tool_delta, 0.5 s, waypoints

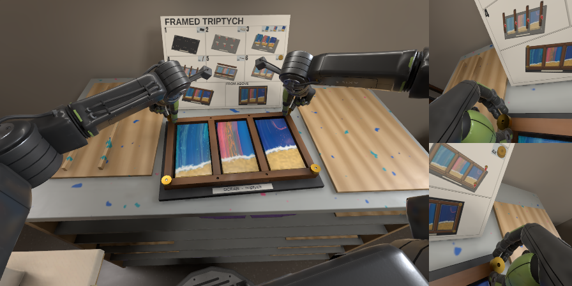R 245 441 516, 0 100 -1, 63 1 77, 20, tips 14 29 124, 24 64 125, 7 65 125, -10 40 66, -21 39 59. L -142 440 481, 0 100 1, 58 1 -81, 22, tips 15 -29 124, 24 -65 125, 6 -66 125, -10 -40 66, -21 -39 60. Base. Head -16 50. Camera 495, 0 77 64, 100 0 0

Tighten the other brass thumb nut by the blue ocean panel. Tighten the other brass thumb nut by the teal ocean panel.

R502502500501501613483t504513497i499493499m499494498r500500494l501501495 L499501500499500612482t501488497i499505498m500505498r500500495l501499495 B500500500 E501500
